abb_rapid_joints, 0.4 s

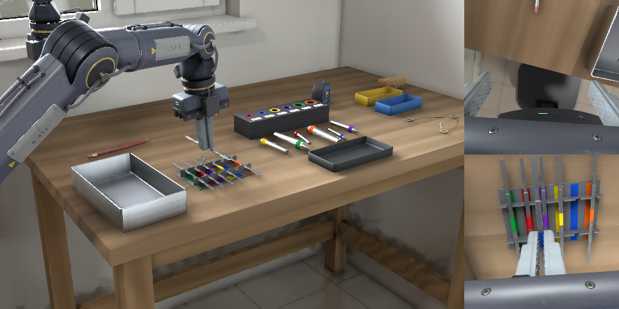R joints -6 50 9 51 -29 79 -66, 642 -170 80, 10 -1 -99, 99 -14 10, 5. L joints -28 22 1 84 -18 85 32, 437 88 185, 0 0 -100, 0 -100 0, 110. Torso joints 391. Camera -141 -1093 549, 63 68 -38, 73 -68 -1
T_ROB_R: MoveAbsJ [-6.0,50.2,8.6,50.8,-28.8,78.9,-66.1], vmax, fine, tool0;
T_ROB_R: g_MoveTo 5.2;
T_ROB_L: MoveAbsJ [-27.9,21.9,1.1,83.5,-18.0,84.8,32.2], vmax, fine, tool0;
T_ROB_L: g_MoveTo 110.0;
Set_torso [391.2];

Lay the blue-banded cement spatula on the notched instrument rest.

T_ROB_R: MoveAbsJ [-4.7,62.9,7.9,33.2,-29.4,80.1,-70.8], vmax, fine, tool0;
T_ROB_R: g_MoveTo 4.5;
T_ROB_L: MoveAbsJ [-27.9,21.8,1.1,83.6,-18.0,84.9,32.2], vmax, fine, tool0;
